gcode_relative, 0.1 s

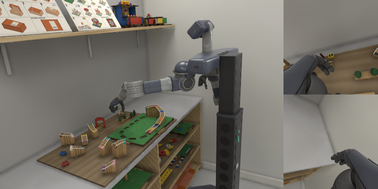R 299 -521 172, 0 0 -100, 83 -56 0, 96, tips 15 -12 123, 21 106 124, 4 106 125, -13 107 122, -28 104 102. L 601 264 154, 12 -26 -96, -91 -41 0, 52, tips 15 -13 124, 24 -80 126, 6 -80 125, -10 -40 66, -21 -39 60. Base. Camera -551 1346 725, 62 -73 -28, -78 -63 -8

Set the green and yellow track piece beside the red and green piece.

T2 G91 G1 X4.1 Y12.1 Z-0.8 A0.4 B0.2 C4.1 S52.3
